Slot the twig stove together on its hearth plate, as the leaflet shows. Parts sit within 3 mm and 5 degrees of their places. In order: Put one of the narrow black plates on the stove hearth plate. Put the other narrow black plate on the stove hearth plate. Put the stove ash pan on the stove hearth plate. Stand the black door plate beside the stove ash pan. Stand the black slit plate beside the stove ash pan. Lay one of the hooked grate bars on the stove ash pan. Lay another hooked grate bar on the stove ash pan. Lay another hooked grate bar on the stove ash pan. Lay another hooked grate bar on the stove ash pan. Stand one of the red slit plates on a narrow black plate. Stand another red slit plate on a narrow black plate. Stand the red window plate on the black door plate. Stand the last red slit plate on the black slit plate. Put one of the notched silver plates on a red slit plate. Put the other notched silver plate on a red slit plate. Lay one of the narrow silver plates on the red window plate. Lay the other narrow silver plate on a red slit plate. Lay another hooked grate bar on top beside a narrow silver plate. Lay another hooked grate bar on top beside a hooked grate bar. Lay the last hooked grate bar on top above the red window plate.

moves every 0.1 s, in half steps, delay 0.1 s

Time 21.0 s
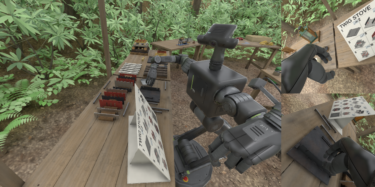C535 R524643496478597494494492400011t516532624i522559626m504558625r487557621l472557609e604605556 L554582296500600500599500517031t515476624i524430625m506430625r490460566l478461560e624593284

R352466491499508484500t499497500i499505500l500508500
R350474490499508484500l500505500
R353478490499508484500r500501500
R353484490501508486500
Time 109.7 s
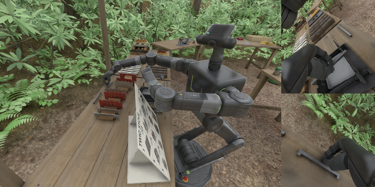C535 R423658517497600501402497518000t515543624i524549625m506550625r490540565l478539559e526594523 L523640479503599511475511404002t519464624i525446626m506450624r490457556l478458551e530594376

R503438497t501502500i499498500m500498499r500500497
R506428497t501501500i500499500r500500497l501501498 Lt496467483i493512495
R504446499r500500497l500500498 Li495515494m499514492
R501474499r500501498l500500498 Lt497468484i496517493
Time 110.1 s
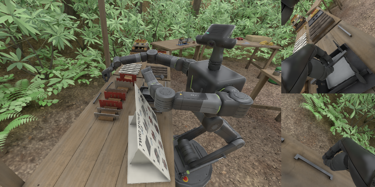C535 R423647517496600501402496518000t515541624i524549625m507550625r490540562l479540556e527590524 L523640479502599511475511404002t517463624i524444626m506449625r490457556l478458551e530594375

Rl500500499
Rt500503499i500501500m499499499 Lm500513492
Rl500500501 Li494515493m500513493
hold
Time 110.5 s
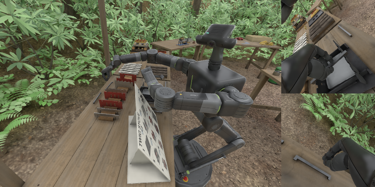C535 R423646517496600501402496518000t514540624i523548625m506550625r491541561l479540555e527589525 L523640479502599511475511404002t517463624i527444626m505449624r490457556l478458551e530594375

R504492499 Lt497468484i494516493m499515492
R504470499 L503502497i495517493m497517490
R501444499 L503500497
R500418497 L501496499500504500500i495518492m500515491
